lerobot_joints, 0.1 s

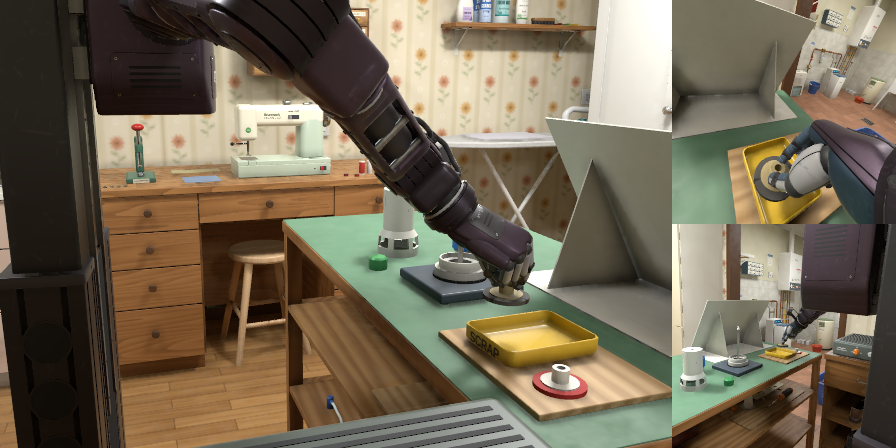R joints 69 76 -109 118 9 -48 136, 456 -300 88, 31 35 -88, 75 -66 0, 5, tips 13 27 105, 13 51 105, 6 38 52, -9 36 47, -18 35 42. Torso joints 769. Base. Camera 93 -977 334, 21 95 -23, 98 -21 0
{"j1.pos": 69.1, "j2.pos": 75.9, "j3.pos": -108.8, "j4.pos": 117.9, "j5.pos": 8.7, "j6.pos": -47.8, "j7.pos": 136.2, "grip.pos": 6, "thumb_x.pos": 13.3, "thumb_y.pos": 26.8, "thumb_z.pos": 104.6, "index_x.pos": 13.0, "index_y.pos": 51.1, "index_z.pos": 105.2, "middle_x.pos": 5.5, "middle_y.pos": 37.9, "middle_z.pos": 52.5, "ring_x.pos": -8.9, "ring_y.pos": 35.9, "ring_z.pos": 46.6, "little_x.pos": -18.4, "little_y.pos": 35.2, "little_z.pos": 42.5, "t1.pos": 769.2, "forward.pos": 0.0, "left.pos": 0.0, "turn_left.pos": 0.0}

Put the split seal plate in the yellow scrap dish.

{"j1.pos": 65.4, "j2.pos": 74.7, "j3.pos": -108.8, "j4.pos": 113.7, "j5.pos": 4.1, "j6.pos": -44.7, "j7.pos": 139.9, "grip.pos": 0, "thumb_x.pos": 14.7, "thumb_y.pos": 38.8, "thumb_z.pos": 100.3, "index_x.pos": 14.8, "index_y.pos": 40.2, "index_z.pos": 101.7, "middle_x.pos": 5.5, "middle_y.pos": 37.9, "middle_z.pos": 52.4, "ring_x.pos": -9.1, "ring_y.pos": 36.1, "ring_z.pos": 46.3, "little_x.pos": -18.0, "little_y.pos": 34.7, "little_z.pos": 42.8, "t1.pos": 769.1, "forward.pos": -0.1, "left.pos": 0.1, "turn_left.pos": 0.0}
